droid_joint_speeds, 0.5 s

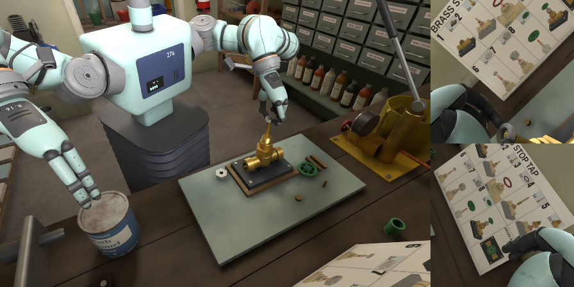R joints 39 137 -25 116 140 -58 31, 393 -407 294, 0 0 -100, 100 0 0, 81, tips 13 -10 103, 18 89 104, 3 90 105. L joints 86 36 -49 107 96 -114 96, 488 -4 203, 1 -1 -100, -93 37 -2, 8, tips 15 -25 90, 15 -52 91, 5 -38 53. Torso joints 259. Base. Camera 679 -439 533, -49 58 -66, 77 63 -2

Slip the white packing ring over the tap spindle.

[0.00, 0.00, 0.00, 0.00, 0.00, 0.00, 0.00, 0.00, 0.000, 0.000, 0.000, 0.000, 0.000, 0.000, 0.000, 0.000, 0.000, -0.01, 0.00, 0.00, 0.01, -0.01, 0.01, 0.00, 1.00, 0.000, -0.005, -0.004, 0.001, 0.003, -0.003, 0.000, 0.000, -0.003, 0.000, 0.000, 0.000, 0.000]
